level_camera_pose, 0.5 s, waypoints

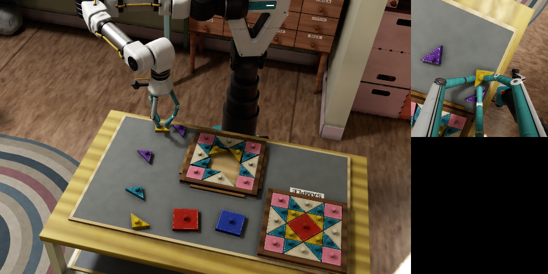R -101 1124 1243, 0 100 0, 37 0 93, 22, tips 0 -17 200, 15 9 199, -15 9 199. Base. Camera 1992, 3 69 72, 100 -5 0
R475781561500600500537500593022t500500500i500500500m500500500 B500500500

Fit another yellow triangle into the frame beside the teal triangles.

R474785561500600500539500592023
